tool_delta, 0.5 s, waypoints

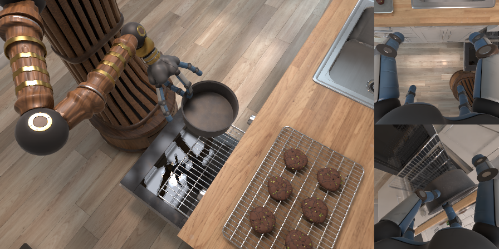R -43 819 539, 54 78 -30, 68 -62 -38, 0, tips 0 0 175, 116 0 177, 0 19 179, -116 0 177. L 348 495 1065, 33 91 -24, 11 -29 -95, 195, tips 0 110 179, 110 0 179, 0 -110 179, -110 0 179. Camera 1679, -4 89 45, 100 4 0

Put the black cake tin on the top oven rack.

R398394617499500500500t500511493i500500500m501463470r500500500 L499501499
